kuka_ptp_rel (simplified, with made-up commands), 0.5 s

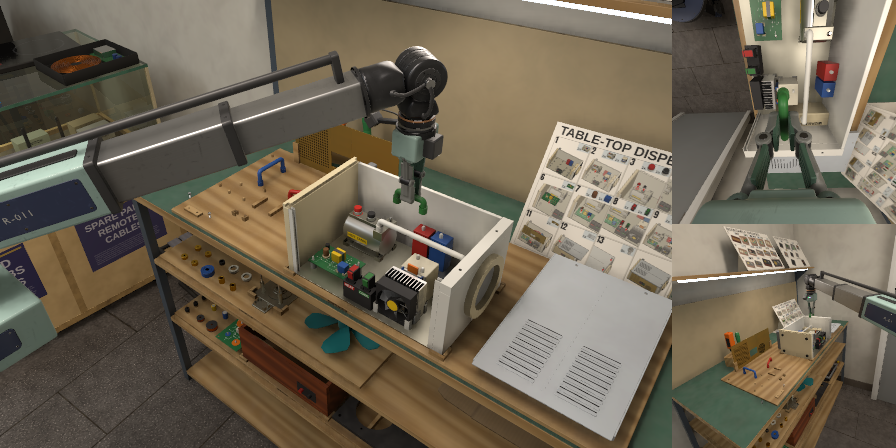R joints 37 101 185 186 0 -102 -127, 702 -487 266, 0 0 -100, 100 0 0, 10. Torso joints 701. Base. Camera -33 -926 829, 61 52 -60, 63 -77 -2

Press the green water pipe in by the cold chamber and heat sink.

PTP_REL {A1 2.49, A2 -6.14, A3 7.9, A4 7.9, A5 0.00, A6 6.15, A7 -2.48}
GRIP(0.2)
